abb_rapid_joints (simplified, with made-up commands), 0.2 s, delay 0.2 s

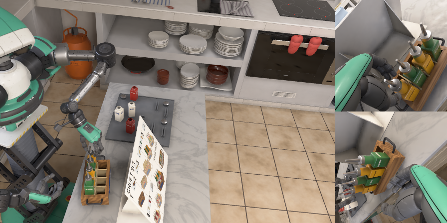R joints -51 66 23 126 120 -37 52, 323 -194 139, -2 100 -7, 68 -4 -74, 30, tips 15 24 125, 21 70 125, 4 69 125, -12 70 122, -28 72 109. L joints 96 29 -105 126 47 -79 100, 385 -13 157, 1 -3 -100, -100 9 -1, 34, tips 15 -21 124, 24 -71 126, 6 -69 125, -10 -42 58, -22 -41 53. Torso joints 350. Base. Camera 917 -818 1232, -19 73 -66, 94 32 9
T_ROB_R: MoveAbsJ [-50.6,66.5,22.8,125.5,120.2,-37.3,52.0], v10, fine, tool0;
T_ROB_R: g_MoveTo 30.2;
T_ROB_R: Set_thumb [14.7,24.2,124.5];
T_ROB_R: Set_index [21.0,69.5,125.5];
T_ROB_R: Set_middle [4.1,69.3,125.3];
T_ROB_R: Set_ring [-12.4,69.8,121.7];
T_ROB_R: Set_little [-27.6,72.0,109.0];
T_ROB_L: MoveAbsJ [96.2,29.2,-105.3,125.8,46.8,-79.2,100.1], v10, fine, tool0;
T_ROB_L: g_MoveTo 34.2;
T_ROB_L: Set_thumb [14.7,-20.9,124.3];
T_ROB_L: Set_index [24.1,-70.9,125.7];
T_ROB_L: Set_middle [6.5,-69.2,124.8];
T_ROB_L: Set_ring [-10.0,-41.5,58.4];
T_ROB_L: Set_little [-22.1,-40.6,53.1];
Set_torso [350.0];
Set_base [0.0,0.0,0.0];

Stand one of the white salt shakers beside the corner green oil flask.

T_ROB_R: MoveAbsJ [-50.7,66.5,22.8,125.6,120.1,-37.3,52.0], v10, fine, tool0;
T_ROB_R: g_MoveTo 30.3;
T_ROB_R: Set_thumb [15.1,23.7,124.5];
T_ROB_R: Set_middle [4.1,69.2,125.4];
T_ROB_R: Set_ring [-12.5,69.8,121.8];
T_ROB_R: Set_little [-27.5,71.4,108.9];
T_ROB_L: MoveAbsJ [97.9,31.1,-103.8,127.4,48.8,-78.8,97.4], v80, fine, tool0;
T_ROB_L: g_MoveTo 36.5;
T_ROB_L: Set_thumb [14.8,-20.1,124.3];
T_ROB_L: Set_index [23.6,-72.8,125.7];
T_ROB_L: Set_middle [6.5,-71.9,124.8];
T_ROB_L: Set_ring [-10.0,-41.0,63.3];
T_ROB_L: Set_little [-21.8,-39.9,57.9];
